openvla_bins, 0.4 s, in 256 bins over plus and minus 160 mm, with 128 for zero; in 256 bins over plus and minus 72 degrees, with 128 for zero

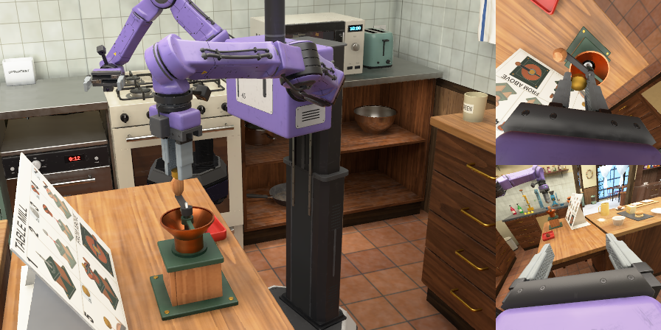R -466 -254 1799, 7 43 -90, -100 3 -7, 94. L -132 9 1066, 2 93 37, 72 25 -65, 28. Base. Camera 650, -2 -93 -36

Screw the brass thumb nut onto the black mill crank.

128 128 128 128 128 128 255 134 147 124 128 123 126 1 128 128 128
